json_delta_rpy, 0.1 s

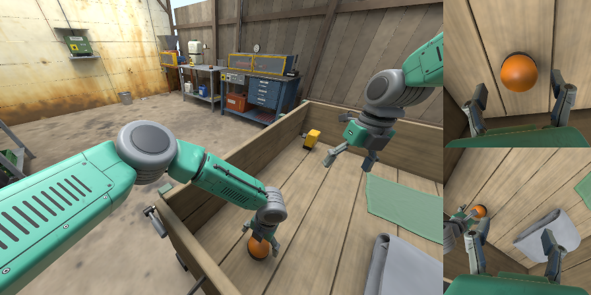R 455 -363 913, 0 0 -100, -17 -98 0, 90. L 370 -133 630, 0 0 -100, -64 -77 0, 105. Base. Camera 131 -3 1208, 82 1 -58, 1 -100 0

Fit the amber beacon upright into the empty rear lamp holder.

{"left": {"position": {"x": -0.5, "y": -0.2, "z": -10.2}}}
